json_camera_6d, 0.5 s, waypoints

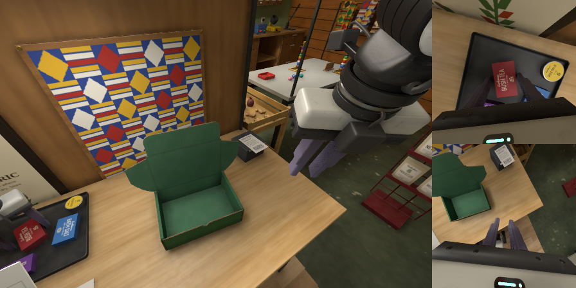R 169 47 334, 2 58 82, 99 7 -8, 26. L -578 279 539, -11 70 70, 59 -52 62, 74. Base. Camera 1361, 0 -76 -64
{"right": {"position": [0.169, 0.047, 0.334], "rotation": [0.106, -0.815, 0.570, 0.994, 0.074, -0.079], "gripper": 0.026}, "left": {"position": [-0.578, 0.279, 0.539], "rotation": [-0.802, -0.480, 0.356, 0.588, -0.524, 0.617], "gripper": 0.074}, "base": [0.000, 0.000, 0.000]}

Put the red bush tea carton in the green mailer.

{"right": {"position": [0.169, 0.047, 0.334], "rotation": [0.106, -0.814, 0.570, 0.994, 0.074, -0.079], "gripper": 0.026}, "left": {"position": [-0.578, 0.279, 0.539], "rotation": [-0.801, -0.481, 0.356, 0.588, -0.523, 0.617], "gripper": 0.066}, "base": [0.000, 0.000, 0.000]}
